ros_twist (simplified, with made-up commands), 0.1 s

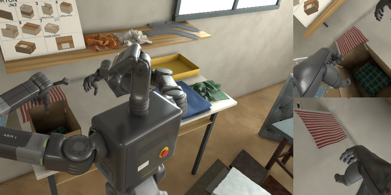R 590 -169 928, 0 0 -100, 96 27 0, 44, tips 15 17 124, 21 76 125, 4 77 125, -13 77 122, -27 79 109. L 465 149 1048, 0 0 -100, -98 17 0, 57, tips 15 -11 125, 21 -83 125, 4 -84 126, -13 -83 121, -28 -86 110. Base. Camera -455 448 1805, 55 -58 -60, -66 -74 10

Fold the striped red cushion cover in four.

right_twist: {linear: {x: 0.061, y: 0.096, z: -0.025}, angular: {x: 0.00, y: 0.01, z: -0.12}}
right_gripper: {position: 0.058}
right_thumb: {thumb_x: 0.000, thumb_y: -0.010, thumb_z: 0.000}
right_index: {index_x: 0.000, index_y: 0.010, index_z: 0.000}
right_middle: {middle_x: 0.000, middle_y: 0.010, middle_z: 0.000}
right_ring: {ring_x: 0.000, ring_y: 0.010, ring_z: 0.000}
right_little: {little_x: 0.000, little_y: 0.000, little_z: 0.000}
left_twist: {linear: {x: 0.000, y: 0.000, z: 0.000}, angular: {x: 0.00, y: 0.00, z: 0.00}}
left_gripper: {position: 0.058}
left_thumb: {thumb_x: 0.000, thumb_y: 0.000, thumb_z: 0.000}
left_index: {index_x: 0.000, index_y: 0.000, index_z: 0.000}
left_middle: {middle_x: 0.000, middle_y: 0.000, middle_z: 0.000}
left_ring: {ring_x: 0.000, ring_y: 0.000, ring_z: 0.000}
left_little: {little_x: 0.000, little_y: 0.000, little_z: 0.000}
cmd_vel: {linear: {x: 0.000, y: 0.000}, angular: {z: 0.00}}
